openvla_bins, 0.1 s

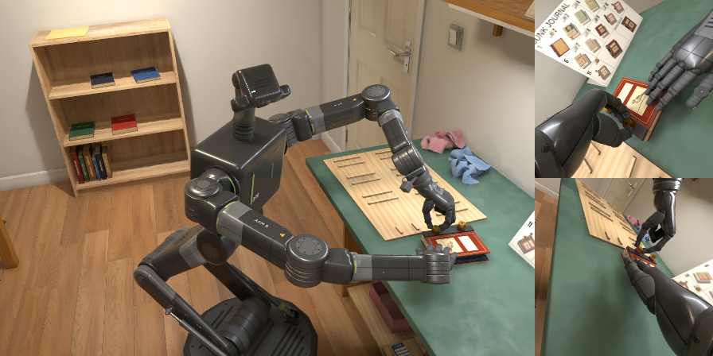R 446 279 1354, 15 72 68, 37 -68 64, 30, tips 55 104 74, 27 144 97, 4 154 102, -18 145 97, -40 123 85. L 497 141 1449, 5 85 52, -91 -18 38, 13, tips 16 -32 124, 24 -60 125, 7 -61 125, -10 -41 58, -21 -40 53. Base. Camera 955, -6 -86 -51

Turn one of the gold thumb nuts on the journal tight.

128 128 128 128 128 128 39 128 128 128 128 128 128 128 128 128 128 128 128 128 128 128 128 128 128 130 155 145 0 128 128 128 128 128 128 128 128 128 128 128 128 128 128 128 128 128 128
